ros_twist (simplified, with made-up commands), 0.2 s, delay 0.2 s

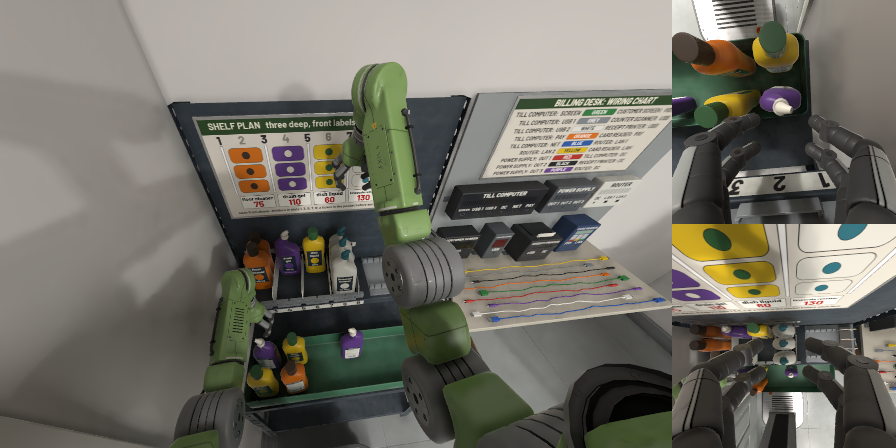R 647 -112 1386, 40 6 -91, 0 -100 -6, 45, tips 18 -30 147, 18 30 146, -18 30 147, -18 -30 147. L 504 233 896, -7 1 -100, 12 99 0, 53, tips 18 35 146, 18 -35 146, -18 -35 146, -18 34 147. Base. Camera 119 -6 1695, 75 -8 -65, -11 -99 0

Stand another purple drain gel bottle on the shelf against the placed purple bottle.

right_twist: {linear: {x: -0.001, y: -0.007, z: 0.000}, angular: {x: 0.00, y: 0.00, z: 0.00}}
right_gripper: {position: 0.045}
right_thumb: {thumb_x: 0.000, thumb_y: 0.000, thumb_z: 0.000}
right_index: {index_x: 0.000, index_y: 0.000, index_z: 0.000}
right_middle: {middle_x: 0.000, middle_y: 0.000, middle_z: 0.000}
right_ring: {ring_x: 0.000, ring_y: 0.000, ring_z: 0.000}
left_twist: {linear: {x: -0.012, y: -0.006, z: -0.044}, angular: {x: 0.00, y: 0.00, z: 0.00}}
left_gripper: {position: 0.054}
left_thumb: {thumb_x: 0.000, thumb_y: 0.000, thumb_z: 0.000}
left_index: {index_x: 0.000, index_y: 0.000, index_z: 0.000}
left_middle: {middle_x: 0.000, middle_y: 0.000, middle_z: 0.000}
left_ring: {ring_x: 0.000, ring_y: 0.000, ring_z: 0.000}
cmd_vel: {linear: {x: 0.000, y: 0.000}, angular: {z: 0.00}}
